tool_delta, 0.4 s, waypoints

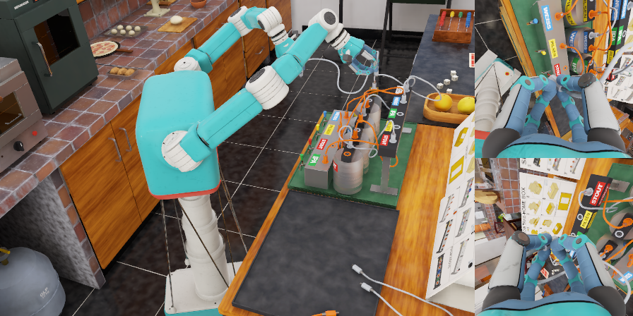R 344 706 1354, 69 70 -20, -34 55 76, 5, tips 0 -13 121, 3 0 115, 0 6 116, -15 0 121. L 137 808 1603, 43 88 -19, 90 -39 21, 5, tips 0 14 122, 5 0 117, 0 -4 116, -14 0 122. Base. Camera 1138, -7 59 80, 99 11 0

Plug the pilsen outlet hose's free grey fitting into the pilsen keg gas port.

R501498502500500500495t499524482i472500470m500470470r541502451 L499501502500500500495t500467472i469500467m500531467r542500455 B502498522
